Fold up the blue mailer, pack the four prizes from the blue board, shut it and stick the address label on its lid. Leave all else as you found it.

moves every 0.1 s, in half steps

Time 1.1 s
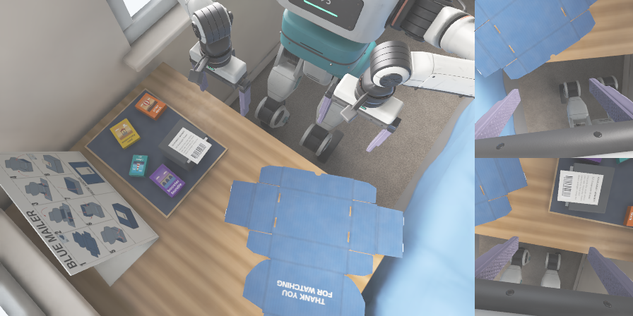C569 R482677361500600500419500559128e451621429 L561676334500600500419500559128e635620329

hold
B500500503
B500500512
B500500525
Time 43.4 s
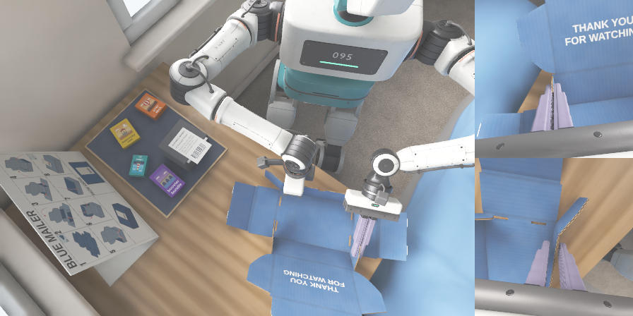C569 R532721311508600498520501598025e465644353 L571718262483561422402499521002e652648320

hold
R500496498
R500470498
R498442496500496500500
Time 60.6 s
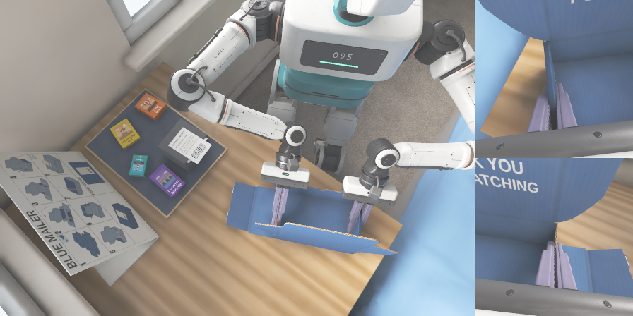C569 R518722284484558420402502520002e461653354 L574729279489579439402502520009e657680324

hold
hold
hold
hold
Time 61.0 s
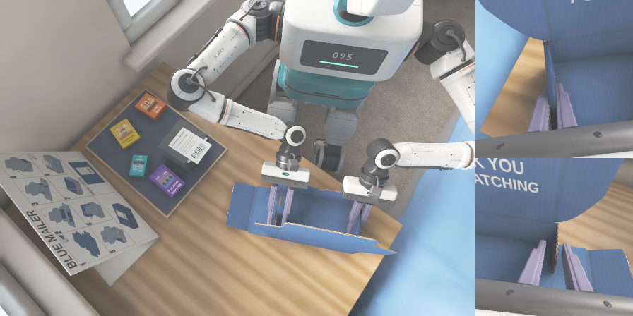C569 R518722284484558420402502520030e461653354 L574729279489579439402502520009e656680324

R500500500
R502494512502500502500
R507482536504500504500
R515468546508500500500
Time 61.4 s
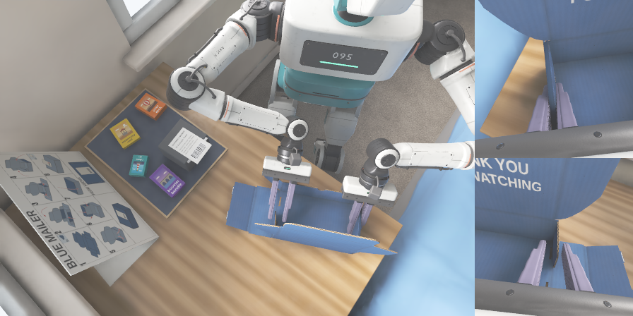C569 R519719289484560421402500520030e461652354 L574729279489579439402502520009e657680324

R523458538514498494500
R528454520522496490495
R534460501530494485500
R536464487532494483500
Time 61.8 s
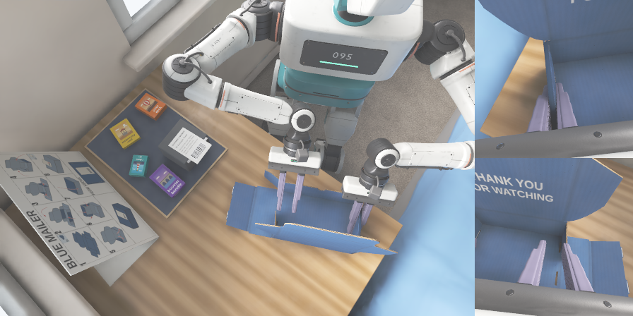C569 R526710292492574434402505517026e460644356 L574729279489579439402502520009e657680324

R536466483534494483500
R544470483534494483495
R554478479532494481500
R564488473530494479495
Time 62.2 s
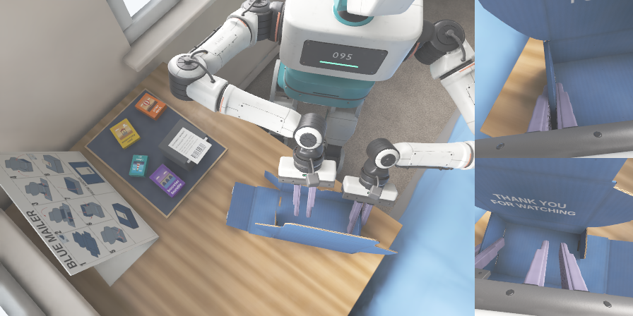C569 R535704288503588452402512515020e465641354 L574729279489579439402502520009e657680324

R577502469530494479500
R585510464530496479495
R589510460530496477500
R587510462526498480497
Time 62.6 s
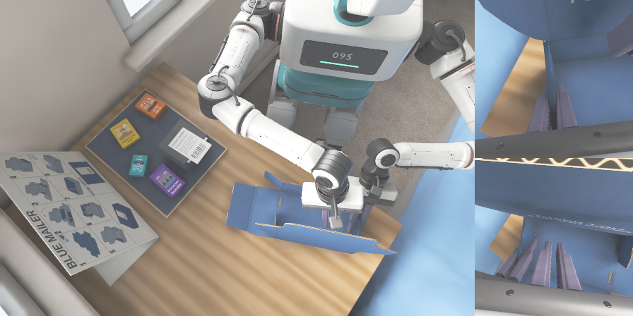C569 R556705280522595478405525516004e482646345 L574729279489579439402502520009e657680324

R581514467520498484500
R574518473512498490497
R566520479504500496500
R548524485 L500500500
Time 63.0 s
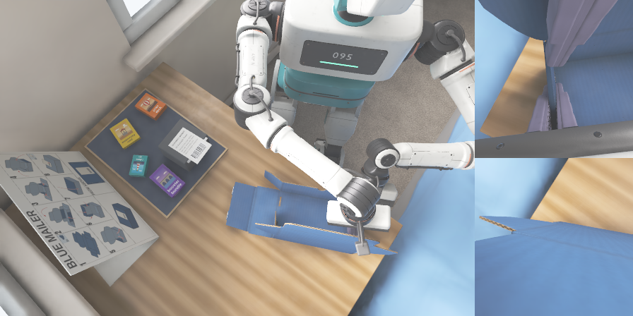C569 R572709275528595486406530517000e502652340 L574729279489579439402502520009e657680324

R522528492 L500502500
R502528496 L500506500
R498528498 L500506500
R496534498 L500504500
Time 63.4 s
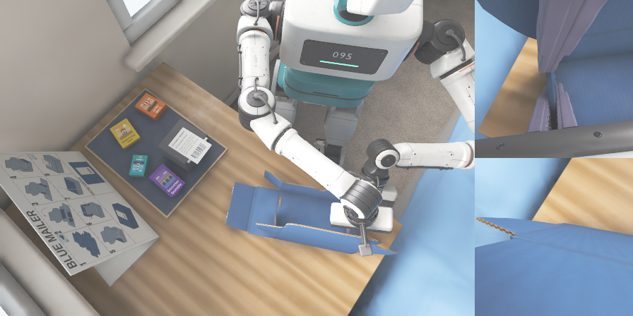C569 R574713275529595485406531517000e504654339 L574730279488578439402501520009e657681324

R496546498 L500506500
R496554498
L500508500
R494554498 L500504500
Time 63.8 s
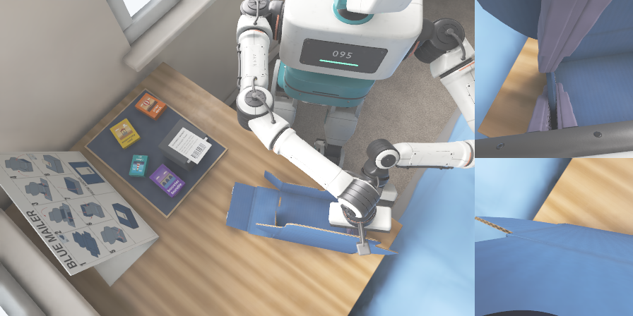C569 R574713275530594484407532517000e503655339 L574730279488578439402501520009e657681324

L500496500
L500492500
hold
hold
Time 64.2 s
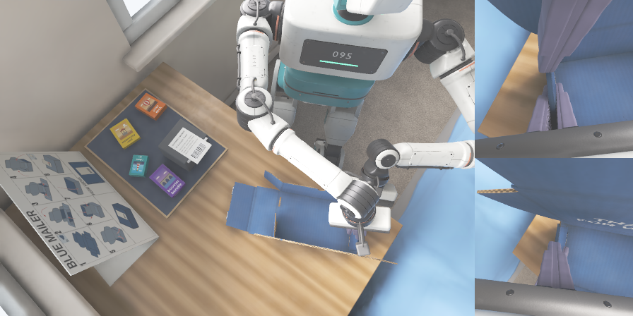C569 R574713275530594485407533517000e503655339 L574730279488578439402501520009e657681324

hold
hold
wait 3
R494538498 L500492500500498498497
R492524498 L500492500500498498504
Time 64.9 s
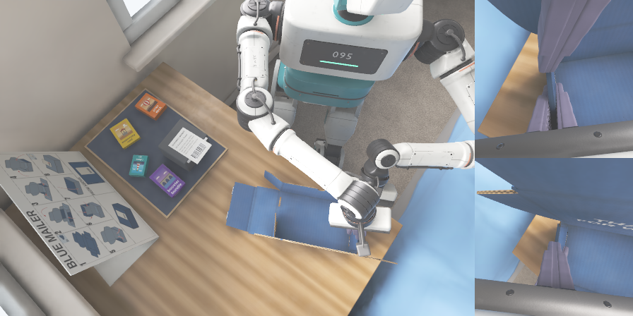C569 R574713275530594485407532517000e503655339 L574730279488578439402501520009e657681324

R492510498
R492498498
R494496498 L502492500500500498500
R496504498
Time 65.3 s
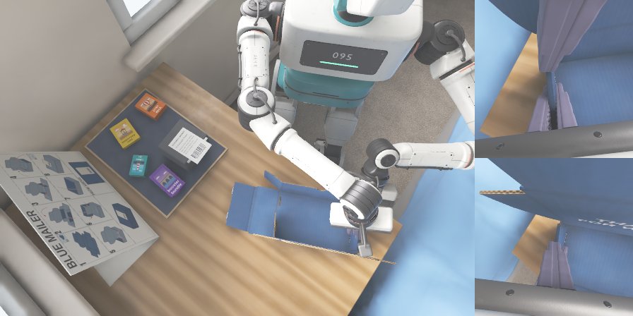C569 R574712275528595486406531517000e504654340 L574729279489579440402502520009e656681324

R496520498 L502502500
R494534500 L500506500
R494544500 L500506500
R492556498 L500506500
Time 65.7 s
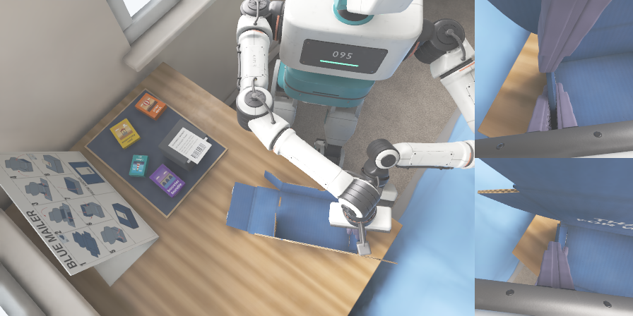C569 R574713275530594485407532517000e503655339 L574730279488578439402501520009e657681324

R492558498 L500508500
R492558498 L500506500
L500500500
L500494500
